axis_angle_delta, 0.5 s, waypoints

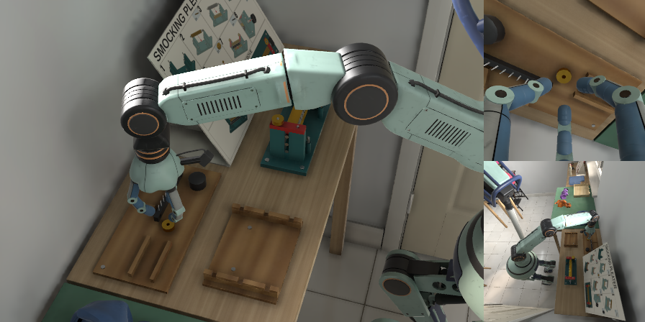R 595 226 67, -1 0 -100, 4 100 0, 35, tips 0 -26 147, 22 12 146, -22 13 146. Base. Camera 171 927 1051, 24 -64 -73, -95 -31 -4

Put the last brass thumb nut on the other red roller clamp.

position: 0.0 0.0 -5.1; rotation: -0.54 0.74 0.41 0.5; gripper: 3.5; index: 0.0 0.0 0.1; middle: 0.0 0.0 0.0
base: 0.0 0.0 0.0
